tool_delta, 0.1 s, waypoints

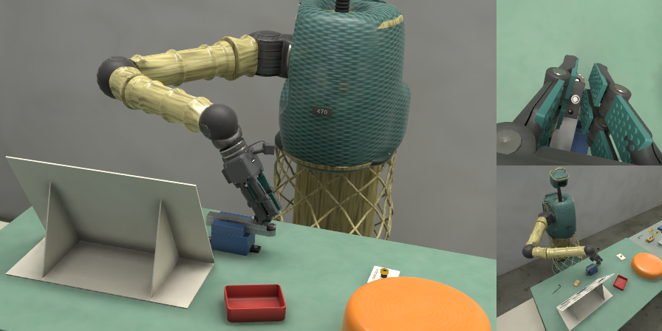R 79 787 1593, 52 84 -16, -29 0 -96, 15. Camera 902, 2 39 92, 100 -4 0

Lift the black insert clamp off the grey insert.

R498500488500500498485
